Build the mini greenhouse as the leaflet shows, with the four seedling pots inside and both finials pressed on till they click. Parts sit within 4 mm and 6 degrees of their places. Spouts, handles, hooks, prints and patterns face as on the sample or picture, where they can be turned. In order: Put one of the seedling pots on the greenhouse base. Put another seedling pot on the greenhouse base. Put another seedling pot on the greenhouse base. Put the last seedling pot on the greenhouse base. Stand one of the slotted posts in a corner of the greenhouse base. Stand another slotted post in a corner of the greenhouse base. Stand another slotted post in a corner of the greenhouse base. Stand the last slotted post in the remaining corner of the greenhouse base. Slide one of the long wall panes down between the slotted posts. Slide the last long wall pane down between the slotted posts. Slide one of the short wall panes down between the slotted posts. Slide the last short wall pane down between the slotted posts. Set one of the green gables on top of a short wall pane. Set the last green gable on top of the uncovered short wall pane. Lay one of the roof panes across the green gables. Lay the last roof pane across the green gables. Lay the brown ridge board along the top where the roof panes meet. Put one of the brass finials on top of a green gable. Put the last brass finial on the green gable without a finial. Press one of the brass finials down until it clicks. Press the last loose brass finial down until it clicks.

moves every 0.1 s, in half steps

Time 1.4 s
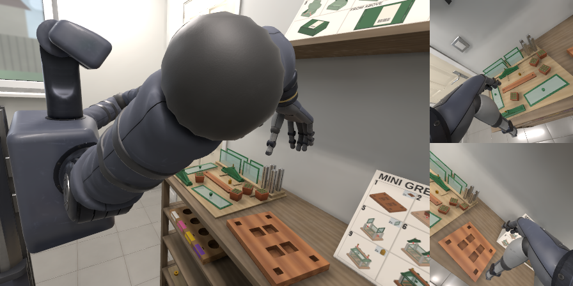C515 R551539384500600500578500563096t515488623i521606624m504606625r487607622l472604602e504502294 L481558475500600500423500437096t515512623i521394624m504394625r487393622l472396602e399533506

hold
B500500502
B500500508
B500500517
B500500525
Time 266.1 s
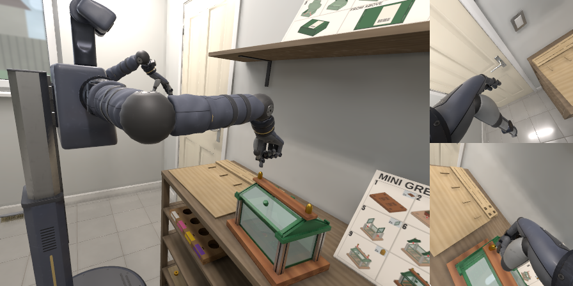C515 R548564418501600500560500580000t523546582i517549625m506544575r490539568l478538561e475519345 L431526567500600500420500439096t515512623i521394624m504394625r487393622l472396602e344510583

R498482499510514498500t498498498r500501498
R497486497513520495500l500500499
R498494495515526491500
R498498495518530490500
R497500497518530489500
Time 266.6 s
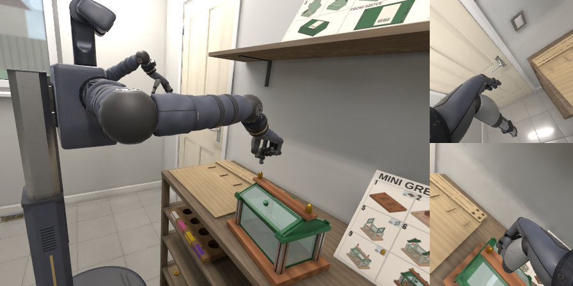C515 R548561418508599512575486565000t521544580i517547624m506544574r490540566l478538560e468519341 L431526567500600500420500439096t515512623i521394624m504394625r487393622l472396602e344510583

R497500497517530488500
R497502497515530487500e474504486
R499504497515530487500
R498508499512524488500
R498514499508516493500
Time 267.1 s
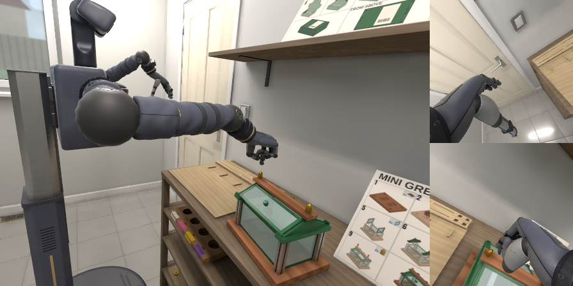C515 R548562417525594521586468539000t521544580i517547624m506544574r490540566l478538560e461519337 L431526567500600500420500439096t515512623i521394624m504394625r487393622l472396602e344510583

R500514500504508495500
R500508500
R500502500500502500500
hold
hold
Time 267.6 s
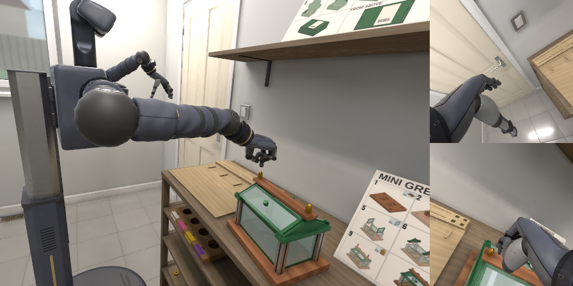C515 R548563417527594522587467536000t521544580i517547624m506544574r490540566l478538560e461519337 L431526567500600500420500439096t515512623i521394624m504394625r487393622l472396602e344510583

R500512500
R501524503
R501524503
R500520500
R501516498
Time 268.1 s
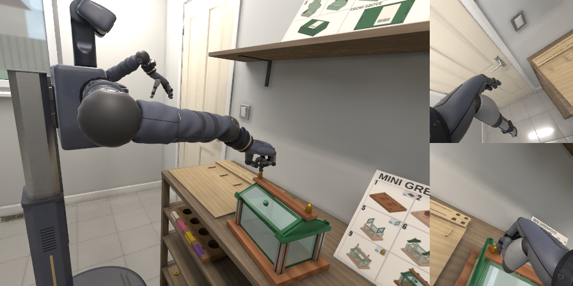C515 R548568418527594522587467536000t521544580i517546624m506544574r490540566l478538560e462519338 L431526567500600500420500439096t515512623i521394624m504394625r487393622l472396602e344510583

R501516498
R501522498499500502500i500502501
R502526496
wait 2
R503524497
Ri499501500
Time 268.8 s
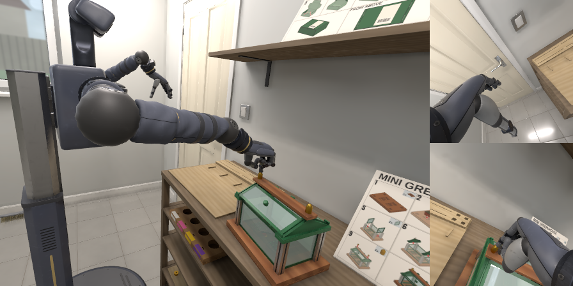C515 R548569418528593522587465536000t521544580i517548625m506544574r490540566l478538560e462519338 L430526567500600500420500439096t515512623i521394624m504394625r487393622l472396602e344510583

R503522497
R503508499i499500500
R503490497
R507470490
R511456476
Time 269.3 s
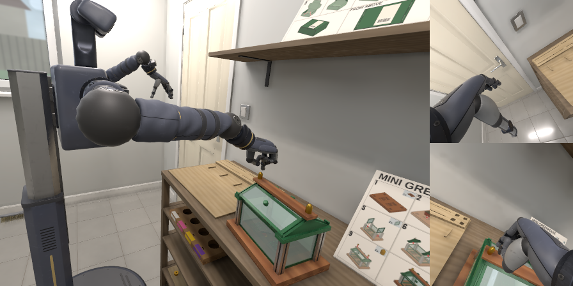C515 R549566417527594522587467536000t521544580i517549625m506544574r490540566l478538560e461519337 L432526567500600500420500439096t515512623i521394624m504394625r487393622l472396602e344511583

R519462449i500499500e480496491
R529474421e474498490
R539488405e476496491
R543498401e481498494
R546502400
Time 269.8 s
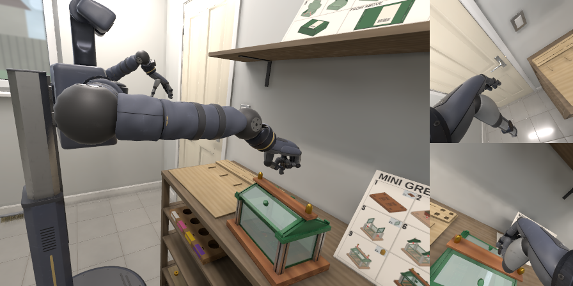C515 R558560393526594522587467536000t521544580i517548624m506544574r490540566l478538560e455518335 L431526567500600500420500439096t515512623i521394624m504394625r487393622l472396602e344510583

R543502401
R539502404
R535506413
R527512435
R518518460
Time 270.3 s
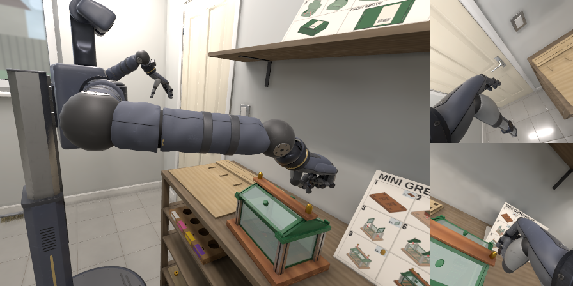C515 R568562371526594522587467536000t521544580i517548624m506544574r490540566l478538560e457520335 L431526567500600500420500439096t515512623i521394624m504394625r487393622l472396602e344510583

R508512482
hold
hold
hold
R502514501
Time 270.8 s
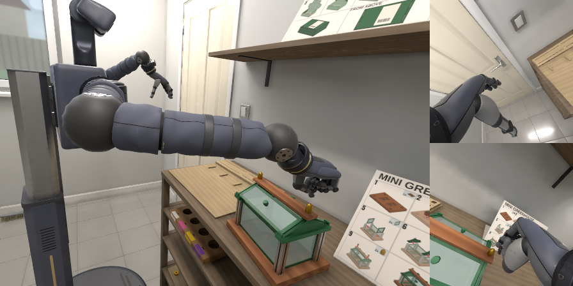C515 R568563369527594522587467536000t521544580i517548624m506544574r490540566l478538560e458521336 L431526567500600500420500439096t515512623i521394624m504394625r487393622l472396602e344510583

R504526502
R504526502
R500522500
R501516498
R499518497
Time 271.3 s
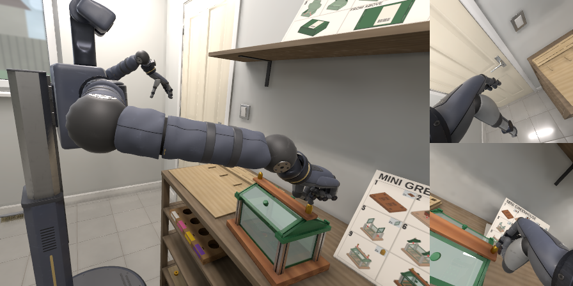C515 R569568370527594522587466536000t521544580i517548624m506544574r490540566l478538560e459522336 L431526567500600500420500439096t515512623i521394624m504394625r487393622l472396602e344510583

R499524497
R502528496
R502528495
R502528496i500499500
hold
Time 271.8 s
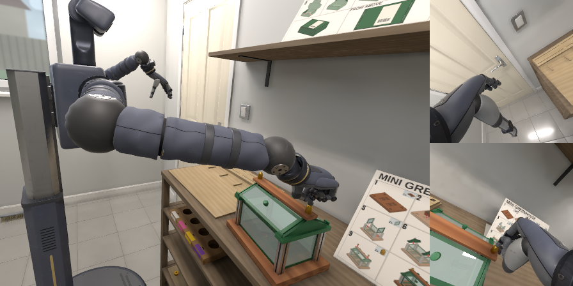C515 R569569370528593522587465535000t521544580i517547624m506544574r490540566l478538560e459522336 L430526567500600500420500439096t515512623i521394624m504394625r487393622l472396602e344510583

hold
R501512498i500501500
R500496500
R500472500
R496448498
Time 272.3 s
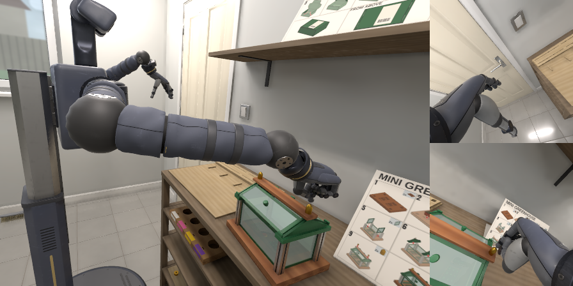C515 R569565369527594522587467536000t521544580i518546624m506544574r490540566l478538560e458521336 L432526567500600500420500439096t515512623i521394624m504394625r487393622l472396602e344510583

R483430494i500502501e485496493
R469422490e472500489
R454432481
R445448475
R451464478
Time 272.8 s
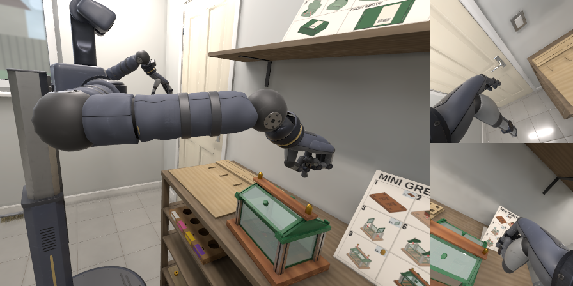C515 R560549366527594521587467536000t521544580i518548624m506544574r490540566l478538560e449520333 L431526567500600500420500439096t515512623i521394624m504394625r487393622l472396602e344510583

R465476486
R483488494
hold
hold
hold
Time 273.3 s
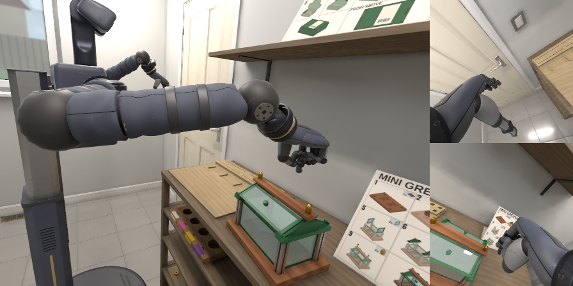C515 R555545364527594521587467536000t521544580i518548625m506544574r490540566l478538560e445520332 L431526567500600500420500439096t515512623i521394624m504394625r487393622l472396602e344510583

Ri499501500
Rt500500508i499509502m500499504r500500501
Rt498492530i499528505m500501521r500498513l501499505
Rt496468543i500544503m498522542r499507537l500501527
Rt495449534i502547499m498555545r497544554l497525546
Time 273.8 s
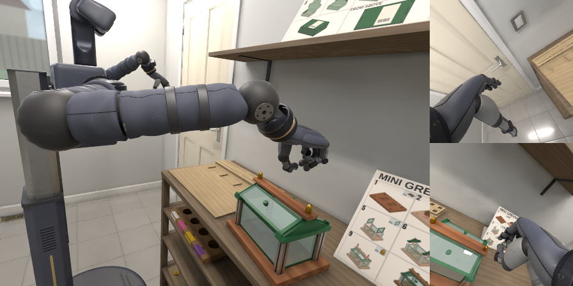C515 R555545364527594521587467536021t518528617i517577629m505552606r489540591l479536576e445520332 L431526567500600500420500439096t515512623i521394624m504394625r487393622l472396602e344510583

Rt496454516i504532497m499554530r497561543l493555541
Rt498470501i504522495m500540510r499554519l494564516
Rm500519500r500526501l498541499
Ri501506498m500509499r500514497l500519493
hold
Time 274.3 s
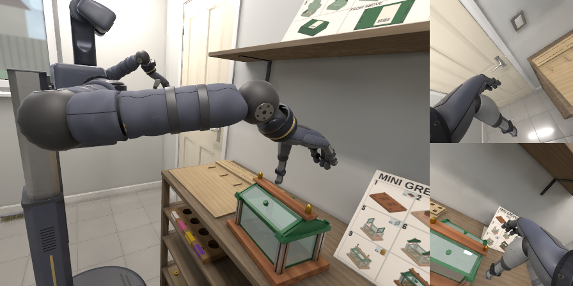C515 R555545364527594522587467536096t515489623i521605624m504605626r488601623l472601604e445520332 L431526567500600500420500439096t515512623i521394624m504394625r487393622l472396602e344510583

Rl500504498
Rr500502500
hold
hold
hold
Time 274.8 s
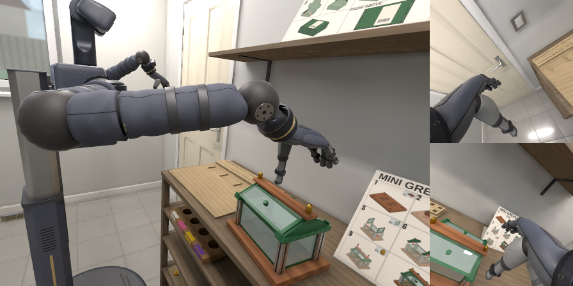C515 R555545364527594522587467536096t515488623i521606624m504606625r488607622l472605602e445520332 L431526567500600500420500439096t515512623i521394624m504394625r487393622l472396602e344510583

hold
hold
hold
hold
hold
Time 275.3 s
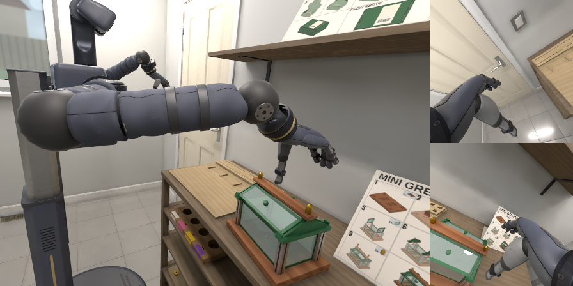C515 R555545364527594521587467536096t515488623i521606624m504606625r488607622l472605602e445520332 L431526567500600500420500439096t515512623i521394624m504394625r487393622l472396602e344510583

done
